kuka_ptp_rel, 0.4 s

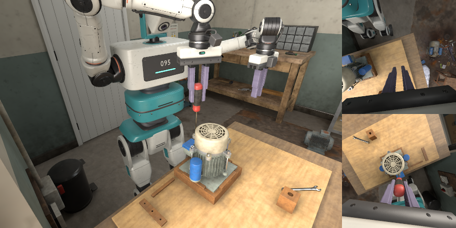R joints 146 10 -118 96 -35 78 87, 367 -19 327, 0 0 -100, -39 -92 0, 28. L joints 112 62 -90 111 107 -105 52, 396 293 269, 0 0 -100, -1 100 0, 18. Torso joints 389. Base. Camera 806 -425 597, -72 49 -49, 57 82 -2

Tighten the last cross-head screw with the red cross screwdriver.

R: PTP_REL {A1 1.10, A2 -0.51, A3 -1.22, A4 0.16, A5 1.32, A6 -0.90, A7 5.43}
R: GRIP(0.3)
L: PTP_REL {A1 0.00, A2 0.12, A3 0.01, A4 0.07, A5 0.00, A6 0.01, A7 -0.05}
